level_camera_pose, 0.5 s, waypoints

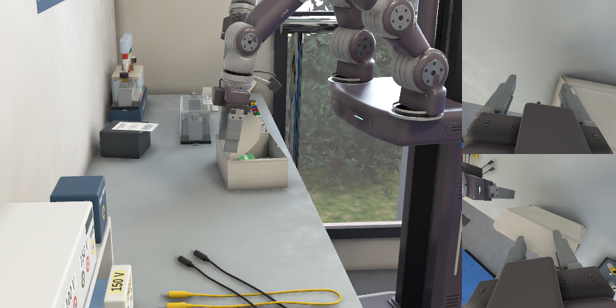R 14 301 1602, -10 87 -48, -62 32 71, 50. L -7 423 1366, -15 99 -2, -16 0 99, 79. Base. Camera 575, 0 32 95, 100 0 0
R503575651490587452438532571050 L498606591485599498484500599079 B500500500

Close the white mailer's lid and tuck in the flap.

R512585652494586449430533564050
